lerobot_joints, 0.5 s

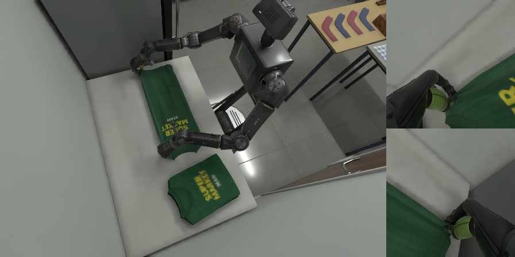R joints 38 29 -15 61 33 -60 -2, 627 -372 42, -1 0 -100, 100 0 -1, 0, tips 15 38 125, 22 50 126, 3 51 127, -12 47 122, -28 49 109. L joints 50 29 -54 69 33 -57 34, 635 222 42, -1 1 -100, -100 0 1, 1, tips 16 -37 125, 21 -53 126, 9 -53 126, -12 -47 122, -27 -49 109. Torso joints 476. Base. Camera 698 572 1261, -21 -33 -92, -93 36 8
{"right_j1.pos": 38.3, "right_j2.pos": 28.8, "right_j3.pos": -15.1, "right_j4.pos": 61.2, "right_j5.pos": 33.4, "right_j6.pos": -59.6, "right_j7.pos": -2.1, "right_grip.pos": 0, "right_thumb_x.pos": 14.7, "right_thumb_y.pos": 37.7, "right_thumb_z.pos": 125.0, "right_index_x.pos": 22.1, "right_index_y.pos": 50.4, "right_index_z.pos": 125.7, "right_middle_x.pos": 3.0, "right_middle_y.pos": 50.8, "right_middle_z.pos": 126.8, "right_ring_x.pos": -12.3, "right_ring_y.pos": 47.0, "right_ring_z.pos": 121.9, "right_little_x.pos": -27.9, "right_little_y.pos": 49.0, "right_little_z.pos": 109.5, "left_j1.pos": 49.5, "left_j2.pos": 29.5, "left_j3.pos": -53.6, "left_j4.pos": 68.9, "left_j5.pos": 33.1, "left_j6.pos": -57.2, "left_j7.pos": 34.5, "left_grip.pos": 1, "left_thumb_x.pos": 16.3, "left_thumb_y.pos": -36.6, "left_thumb_z.pos": 124.7, "left_index_x.pos": 21.2, "left_index_y.pos": -52.9, "left_index_z.pos": 125.9, "left_middle_x.pos": 8.9, "left_middle_y.pos": -52.8, "left_middle_z.pos": 125.8, "left_ring_x.pos": -12.3, "left_ring_y.pos": -47.4, "left_ring_z.pos": 121.6, "left_little_x.pos": -27.1, "left_little_y.pos": -49.0, "left_little_z.pos": 109.5, "t1.pos": 475.5, "forward.pos": 0.0, "left.pos": 0.0, "turn_left.pos": 0.0}

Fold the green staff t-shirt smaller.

{"right_j1.pos": 41.3, "right_j2.pos": 26.8, "right_j3.pos": -15.9, "right_j4.pos": 54.3, "right_j5.pos": 33.2, "right_j6.pos": -56.2, "right_j7.pos": -4.4, "right_grip.pos": 0, "right_thumb_x.pos": 20.5, "right_thumb_y.pos": 79.3, "right_thumb_z.pos": 101.7, "right_index_x.pos": 17.6, "right_index_y.pos": 25.5, "right_index_z.pos": 112.7, "right_middle_x.pos": 5.4, "right_middle_y.pos": 36.6, "right_middle_z.pos": 118.8, "right_ring_x.pos": -12.3, "right_ring_y.pos": 47.2, "right_ring_z.pos": 121.9, "right_little_x.pos": -27.7, "right_little_y.pos": 49.5, "right_little_z.pos": 109.1, "left_j1.pos": 50.6, "left_j2.pos": 26.7, "left_j3.pos": -53.8, "left_j4.pos": 62.3, "left_j5.pos": 33.4, "left_j6.pos": -53.8, "left_j7.pos": 32.1, "left_grip.pos": 0, "left_thumb_x.pos": 21.0, "left_thumb_y.pos": -77.6, "left_thumb_z.pos": 102.0, "left_index_x.pos": 19.0, "left_index_y.pos": -29.4, "left_index_z.pos": 114.1, "left_middle_x.pos": 5.3, "left_middle_y.pos": -39.6, "left_middle_z.pos": 118.7, "left_ring_x.pos": -12.2, "left_ring_y.pos": -47.0, "left_ring_z.pos": 121.4, "left_little_x.pos": -27.5, "left_little_y.pos": -49.5, "left_little_z.pos": 109.1, "t1.pos": 475.5, "forward.pos": 0.0, "left.pos": 0.0, "turn_left.pos": 0.0}
